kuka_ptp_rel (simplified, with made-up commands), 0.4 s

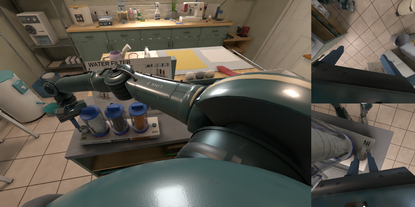R joints 82 -4 -105 31 112 -90 40, 538 -31 932, -33 6 -94, 14 99 1, 24. L joints 141 84 -111 111 -74 115 -150, 330 419 1207, 0 0 -100, 0 100 0, 110. Torso joints 472. Base. Head -45 46. Camera 87 -57 1401, 49 -49 -72, -71 -71 0

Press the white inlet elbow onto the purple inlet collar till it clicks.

R: PTP_REL {A1 -0.42, A2 -0.65, A3 -0.02, A4 -1.42, A5 -0.11, A6 -0.23, A7 -1.07}
R: GRIP(39.7)
L: PTP_REL {A1 -0.09, A2 -0.11, A3 -0.06, A4 -0.10, A5 -0.02, A6 -0.11, A7 -0.03}
